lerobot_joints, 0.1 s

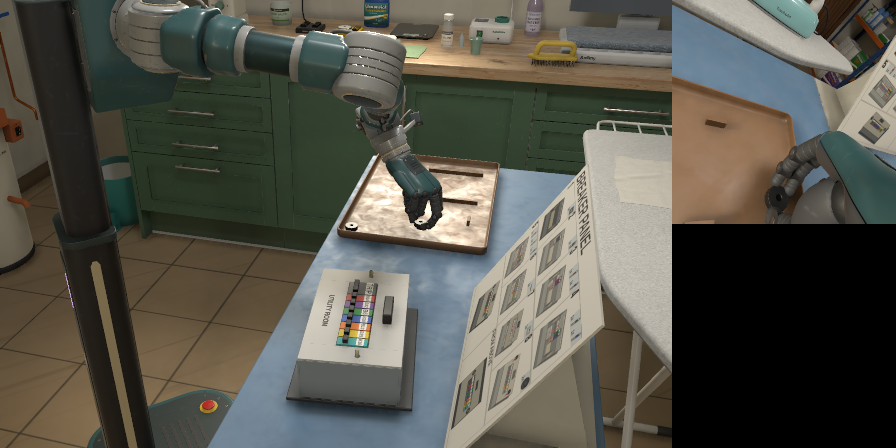R joints 85 47 -120 102 -129 85 -40, 507 -276 38, 0 0 -100, 32 -95 0, 18, tips 15 30 124, 24 63 125, 6 63 124, -10 42 57, -22 41 52. Torso joints 796. Base. Camera -200 -1265 695, 41 78 -48, 88 -47 -1
{"j1.pos": 85.2, "j2.pos": 47.2, "j3.pos": -119.8, "j4.pos": 102.5, "j5.pos": -129.1, "j6.pos": 85.3, "j7.pos": -40.4, "grip.pos": 18, "thumb_x.pos": 15.0, "thumb_y.pos": 30.4, "thumb_z.pos": 123.7, "index_x.pos": 24.4, "index_y.pos": 63.0, "index_z.pos": 125.2, "middle_x.pos": 6.2, "middle_y.pos": 62.8, "middle_z.pos": 124.4, "ring_x.pos": -10.2, "ring_y.pos": 41.8, "ring_z.pos": 56.7, "little_x.pos": -21.6, "little_y.pos": 41.2, "little_z.pos": 51.6, "t1.pos": 796.3, "forward.pos": 0.0, "left.pos": 0.0, "turn_left.pos": 0.0}

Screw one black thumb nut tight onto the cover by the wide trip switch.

{"j1.pos": 89.4, "j2.pos": 49.6, "j3.pos": -118.2, "j4.pos": 106.5, "j5.pos": -126.5, "j6.pos": 88.8, "j7.pos": -42.6, "grip.pos": 3, "thumb_x.pos": 17.0, "thumb_y.pos": 42.4, "thumb_z.pos": 120.6, "index_x.pos": 22.5, "index_y.pos": 55.9, "index_z.pos": 123.1, "middle_x.pos": 6.2, "middle_y.pos": 57.7, "middle_z.pos": 123.3, "ring_x.pos": -10.4, "ring_y.pos": 41.9, "ring_z.pos": 56.6, "little_x.pos": -21.3, "little_y.pos": 41.5, "little_z.pos": 51.2, "t1.pos": 796.4, "forward.pos": 0.0, "left.pos": 0.0, "turn_left.pos": 0.0}
